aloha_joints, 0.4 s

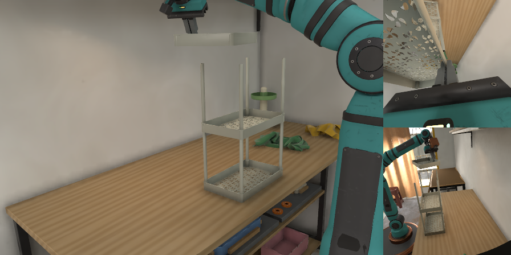R joints 10 -8 77 -30 97 63, 537 -192 522, 10 -52 -85, 99 17 2, 2. Base. Camera -16 685 518, 53 -81 -26, -84 -54 -4
[0.167, -0.140, 1.342, -0.520, 1.700, 1.105, 0.02, 0.000, 0.000, 0.000]

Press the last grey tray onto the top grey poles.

[0.291, -0.162, 1.412, -0.553, 1.750, 1.259, 0.00, 0.000, 0.000, 0.000]
